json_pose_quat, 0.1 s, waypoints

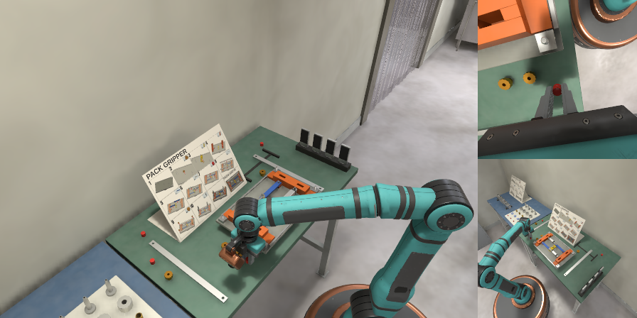R 449 260 73, 0 0 -100, -100 1 0, 16. Base. Camera -21 850 1130, 50 -59 -63, -77 -63 -2
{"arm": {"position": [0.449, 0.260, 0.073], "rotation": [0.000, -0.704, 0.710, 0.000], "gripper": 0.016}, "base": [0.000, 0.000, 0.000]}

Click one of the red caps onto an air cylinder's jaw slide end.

{"arm": {"position": [0.498, 0.200, 0.117], "rotation": [-0.001, -0.707, 0.707, 0.000], "gripper": 0.007}, "base": [-0.001, 0.000, 0.000]}
